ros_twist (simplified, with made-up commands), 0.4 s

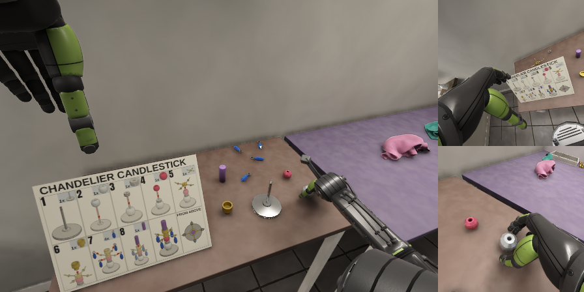R 337 -648 30, 44 -1 -90, -4 -100 -1, 58, tips 15 10 124, 24 83 125, 6 83 125, -10 40 66, -22 39 60. L 358 -50 514, 0 0 -100, -100 0 0, 96, tips 15 12 123, 21 -106 124, 4 -106 125, -13 -107 122, -28 -104 102. Base. Camera 92 -55 624, 66 -48 -58, -59 -81 0

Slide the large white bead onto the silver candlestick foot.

right_twist: {linear: {x: 0.001, y: 0.000, z: -0.003}, angular: {x: 0.00, y: 0.00, z: 0.00}}
right_gripper: {position: 0.049}
right_thumb: {thumb_x: 0.000, thumb_y: 0.013, thumb_z: 0.000}
right_index: {index_x: 0.000, index_y: -0.013, index_z: 0.000}
right_middle: {middle_x: 0.000, middle_y: -0.013, middle_z: 0.000}
right_ring: {ring_x: 0.000, ring_y: 0.000, ring_z: 0.000}
right_little: {little_x: 0.000, little_y: 0.000, little_z: 0.000}
left_twist: {linear: {x: 0.000, y: 0.000, z: 0.000}, angular: {x: 0.00, y: 0.00, z: 0.00}}
left_gripper: {position: 0.096}
left_thumb: {thumb_x: 0.000, thumb_y: 0.000, thumb_z: 0.000}
left_index: {index_x: 0.000, index_y: 0.000, index_z: 0.000}
left_middle: {middle_x: 0.000, middle_y: 0.000, middle_z: 0.000}
left_ring: {ring_x: 0.000, ring_y: 0.000, ring_z: 0.000}
left_little: {little_x: 0.000, little_y: 0.000, little_z: 0.000}
cmd_vel: {linear: {x: 0.000, y: 0.000}, angular: {z: 0.000}}
